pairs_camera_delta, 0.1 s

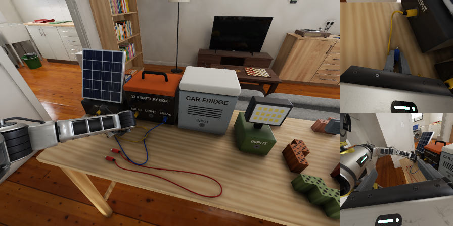R 220 53 154, -94 -16 31, 35 -55 76, 110. L -277 75 667, -58 23 78, 63 -49 61, 13. Base. Camera 491, 0 -78 -62

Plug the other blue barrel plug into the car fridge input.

L: position x=+0 y=-17 z=-14 rotation rx=+0.0 ry=+0.3 rz=+0.0 grip=-13 | base forward=+0 left=+0 turn_left=+0.0
